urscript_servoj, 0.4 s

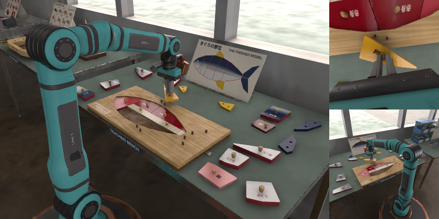R joints 5 0 109 0 71 3, 638 -51 78, 0 0 -100, 14 99 0, 11. Base. Camera -371 -709 663, 72 49 -49, 55 -83 -3
servoj([0.0893, -0.0049, 1.8981, 0.0046, 1.2463, 0.0488])
rq_move(230)
set_base([0.000, 0.000, 0.0000])

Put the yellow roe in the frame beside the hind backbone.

servoj([0.1513, -0.1261, 2.0222, 0.0001, 1.2440, 0.8180])
rq_move(255)
